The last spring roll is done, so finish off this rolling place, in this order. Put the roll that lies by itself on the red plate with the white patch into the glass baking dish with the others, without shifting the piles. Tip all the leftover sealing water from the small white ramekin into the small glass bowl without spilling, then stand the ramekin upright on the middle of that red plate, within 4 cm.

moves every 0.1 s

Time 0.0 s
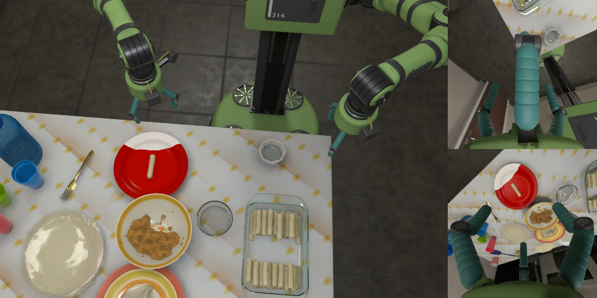C567 R451740389500600500600500492102e427698453 L568733363500600500400500508102e622688406

hold
R500502500 L500502500
R500508500e500508500 L500508500e500508500
R500517500e500517500 L500517500e500517500
R500526500e500525500 L500526500e500525500
R500531499e499528500 L500531499e501528499
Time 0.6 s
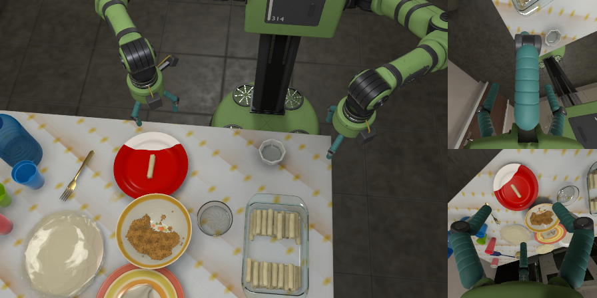C567 R451746389500600500600500492102e427703453 L568738363500600500400500508102e622693406

R500529500e499527500 L500529499e501527499
R500525500e500524500 L500525500e501525500
R500523500e500524500 L500523501e500524500
R500523500e500524500 L500523501e500524500
R500524500e500524500 L500524500e500523500
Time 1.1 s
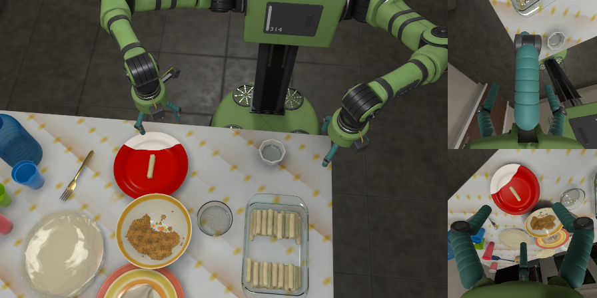C567 R451758389500600500600500492102e427714453 L569750363500600500400500508102e623705406

R500523500e500523500 L500524500e500523500
R500519500e501521500 L500520500e499521501
R500511500e501516500 L500511500e498516501
hold
hold
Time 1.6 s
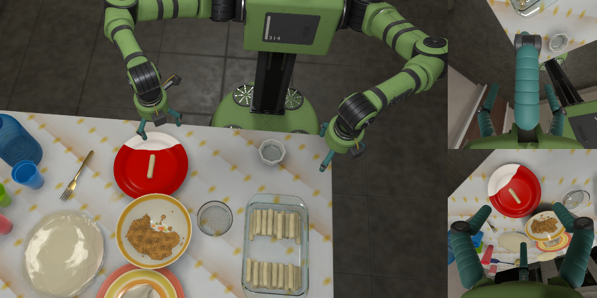C567 R451765388500600500600500492102e427723453 L568758363500600500400500508102e622713406

hold
L500501500
hold
R500501500500500500460
R499505501499503499460
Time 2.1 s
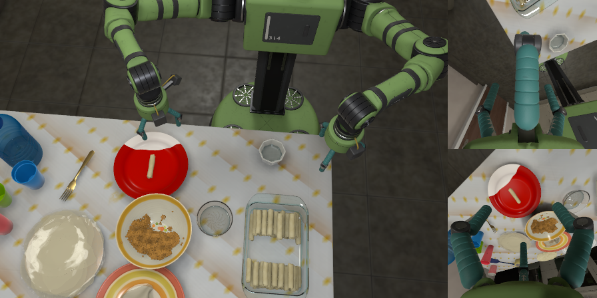C567 R451765389500600500600500492099e427723453 L568758363500600500400500508102e622713406

R498509501497506497460
R496516502495512495460
R494522502493517493476
R493528503491521491500
R493531503490523490500
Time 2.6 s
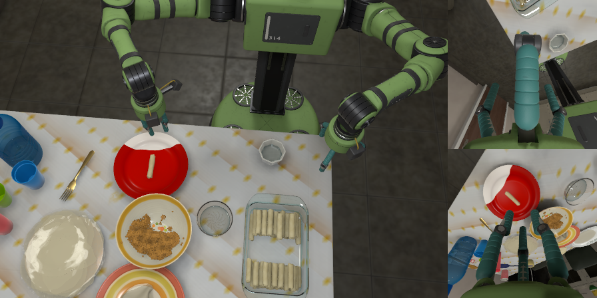C567 R449773389507599491596491472035e423729460 L568758363500600500400500508102e622713406

R493532503489524490500
R493532503489525489500
R492532503489525489500
R492533504489524489500
R492533504489524490500
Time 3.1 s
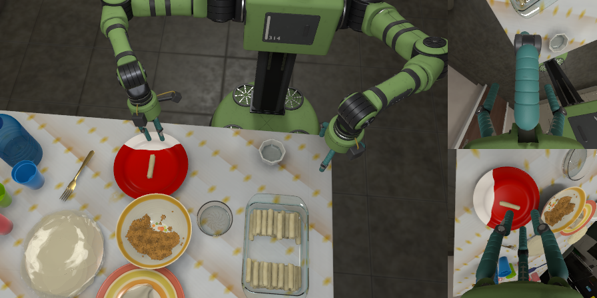C567 R446788391516594470575469442035e418742475 L568758363500600500400500508102e622713406

R492532504489524490500
R491532503489525490500
R491533503489525489500
R490534504489525489500e505518531
R490535504489524490500e505514527
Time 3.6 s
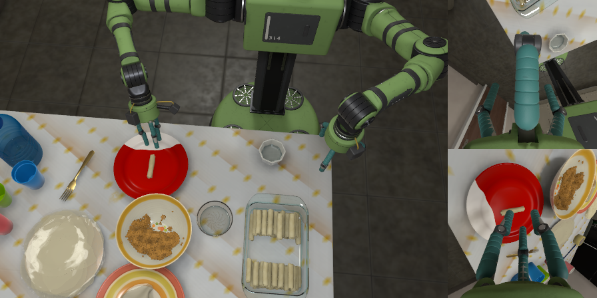C567 R442803392514584448541447426035e419751490 L568758363500600500400500508102e622713406

R490535504490524490500e504506521
R490535504490522491500e503500515
R491530504492519492500e501496509
R493524504493514494500e501497503
R496515502496509496500e500498500
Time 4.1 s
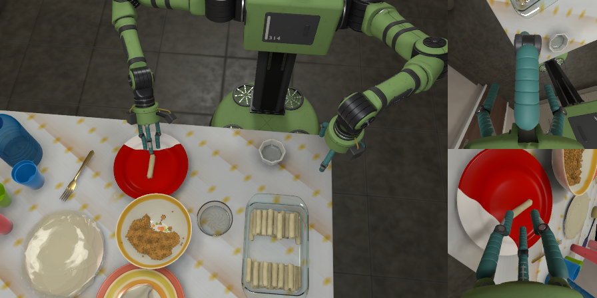C567 R437817394506574433509433426035e420752496 L568758363500600500400500508102e622713406

R498507501e500499500
hold
hold
R499506491
R497512481
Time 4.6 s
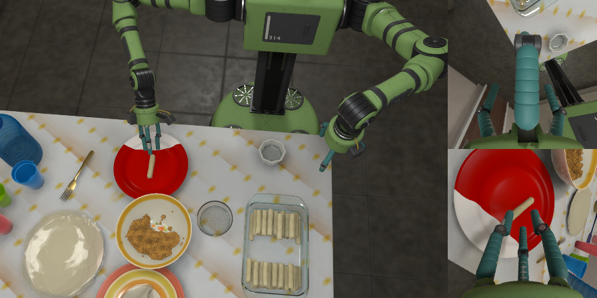C567 R437820393505573432505432427035e420751495 L568758363500600500400500508102e622713406

R496518473
R496521472
R498522479
R499520488
R500514496
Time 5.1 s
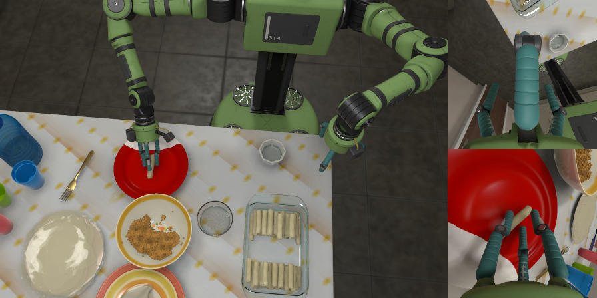C567 R435829383505573432505432427035e418749479 L568758363500600500400500508102e622713406

R500507499
R500504501
hold
hold
R500504501501500500481
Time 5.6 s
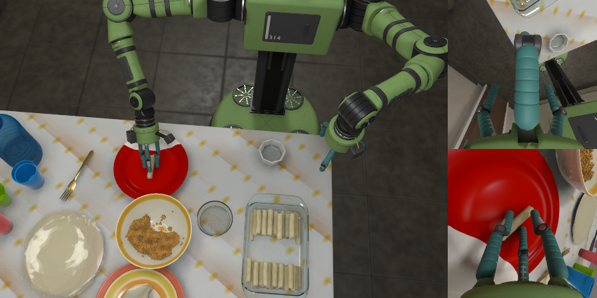C567 R436830383505573432505431427035e418749477 L569758363500600500400500508102e622713406

hold
hold
hold
hold
hold
R502489499
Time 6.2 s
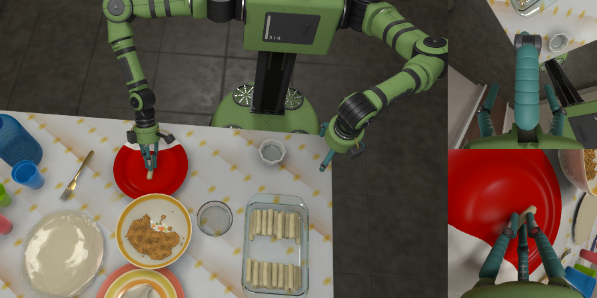C567 R436831383505573432505432427016e418749477 L569758363500600500400500508102e622713406

R507476498
R520461496
R535456494
R548457488
R556464482
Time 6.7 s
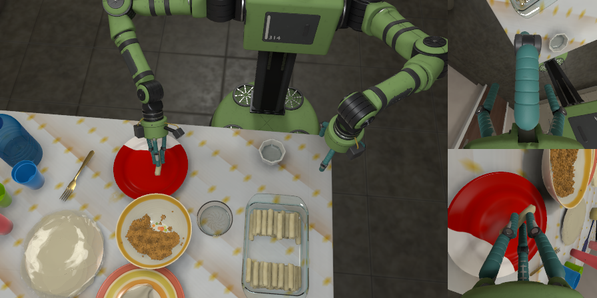C567 R446815381504573432505432427016e418748479 L568758363500600500400500508102e622713406

R561475475e504491451 Le500500500
R563484471
R564492468
R564495467
R564496467e531496430
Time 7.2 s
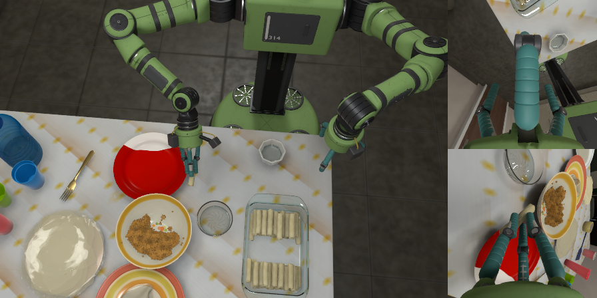C567 R475808368504574432505432427016e423744452 L568758363500600500400500508102e622713406

R564496467e538495432
R564496467e543496437
R563496466e548498442
R563499467e551501448
R563501467e555502453
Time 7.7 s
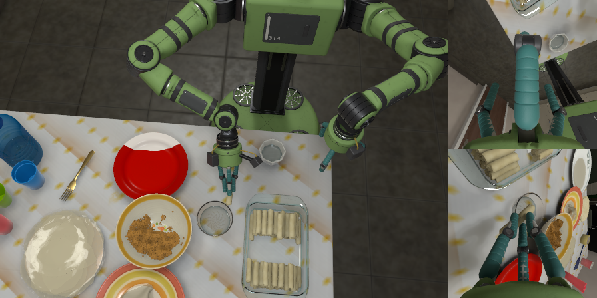C567 R504806352504574432505432427016e443743424 L568758363500600500400500508102e622713406

R563505468e557502459
R560508469e559504465
R550507474
R537506480
R521503489
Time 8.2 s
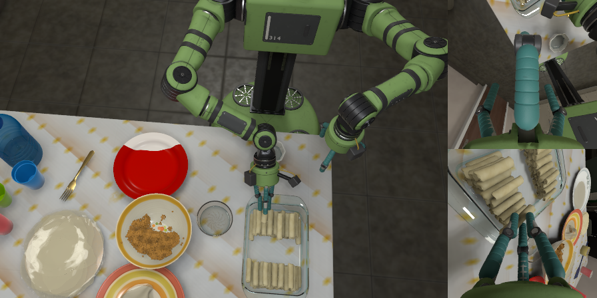C567 R529809340504574433505432426016e468745409 L569758363500600500400500508102e622713406

hold
hold
hold
hold
hold
hold
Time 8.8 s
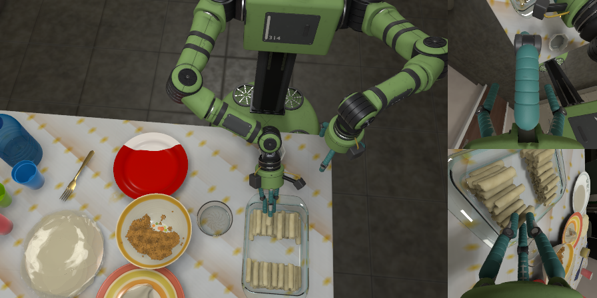C567 R531809339505573432505432427016e470746408 L568758363500600500400500508102e622713406

hold
R499500499
hold
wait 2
R499508497
R499515494
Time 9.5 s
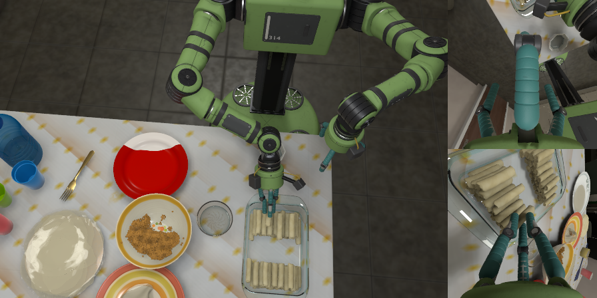C567 R531810338505573432505432427016e470746408 L568758363500600500400500508102e622713406

R499522491
R500522490
R500519491
R500514494
R499508496
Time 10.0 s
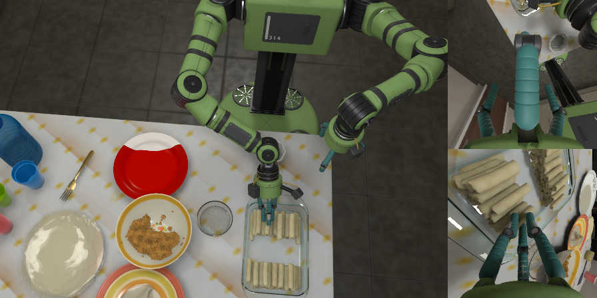C567 R531819334504573432505432427016e473752408 L568758363500600500400500508102e622713406

R500505498500500500510
hold
hold
hold
hold
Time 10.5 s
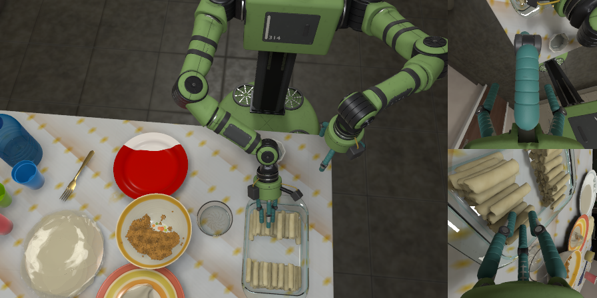C567 R530820334504573432505432427026e473752408 L568758363500600500400500508102e622713406

hold
hold
R501492507500500499500
R502482517501500498500
R503475534504502493500
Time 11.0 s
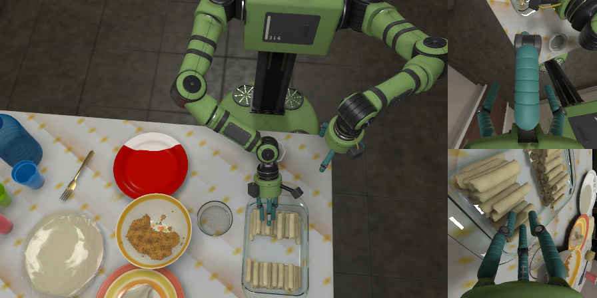C567 R531817336505573432504432427026e471751408 L568758363500600500400500508102e622713406

R505476551507504488515e473484509
R506483564510505484500
R507489570512506481500
R508495572514506479500
R508499573514507478500e467511520
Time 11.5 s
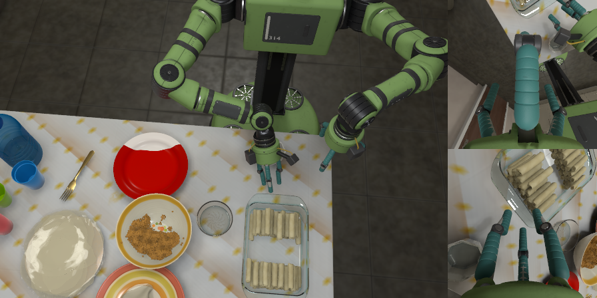C567 R534810363520580443483445418041e457748414 L568758363500600500400500508102e622713406

R508502573514507478500e469513521
R508505573514507478500
R509509571513506479500
R508513567512505482500
R506514555509504486500e486525519
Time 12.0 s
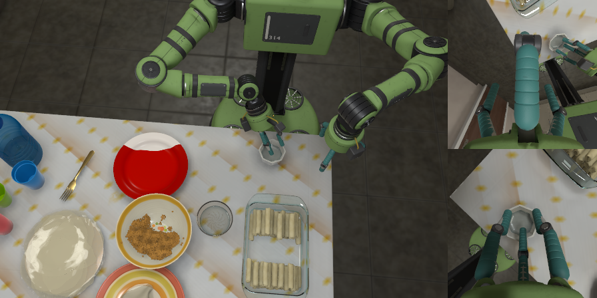C567 R537812396541580456461472412041e444758424 L568758363500600500400500508102e622713406

R505513540506503490500
R503509523504501495500
R502505510502500498500
R500501502
hold
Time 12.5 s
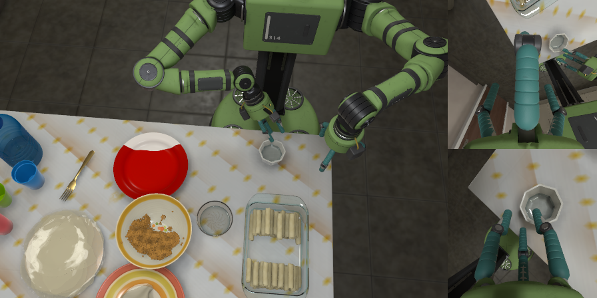C567 R538816407547578459457480412041e442763428 L568758363500600500400500508102e622713406

hold
R503508498
R506515495500501500500
R508523494
R508524493
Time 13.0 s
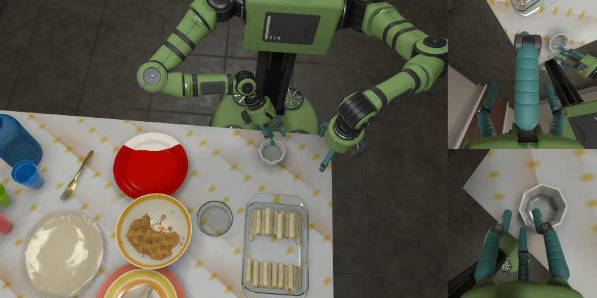C567 R540821405547578459456481412041e444766428 L568758363500600500400500508102e622713406

R506523495
R504519496
R503512498
R501506499
hold
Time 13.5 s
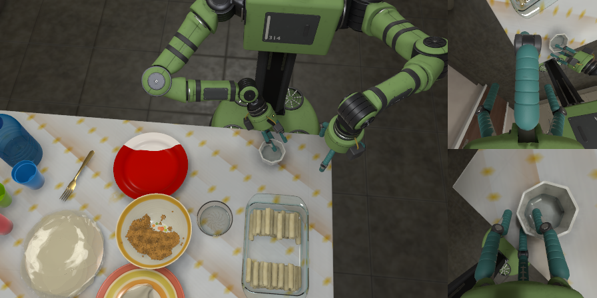C567 R542828404547578459456481412041e446771428 L568758363500600500400500508102e622713406

hold
hold
R500500500500500500460
hold
hold
hold
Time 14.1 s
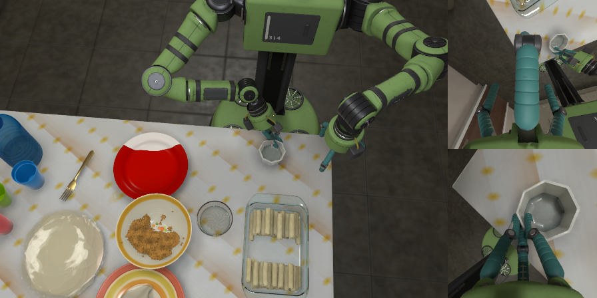C567 R542828404547578459456481412010e446772428 L568758363500600500400500508102e622713406

hold
hold
hold
hold
hold
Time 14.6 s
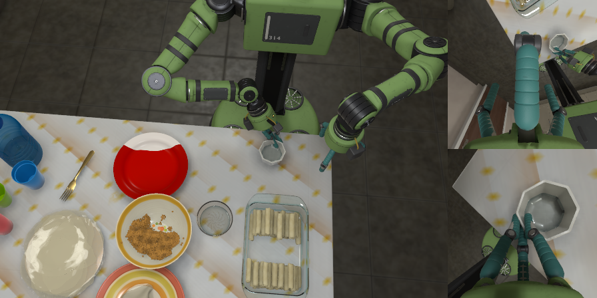C567 R542828404547578459456481412009e446772428 L568758363500600500400500508102e622713406

hold
R501499500
hold
hold
hold
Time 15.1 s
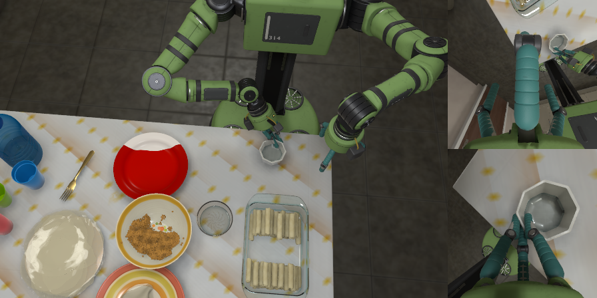C567 R542828404547579459456481412009e446772428 L568758363500600500400500508102e622713406

R498491497500502500500e499492497
R496481493500504500500
R494469486500506500500
R491463479501509499500
R487464470501514499500
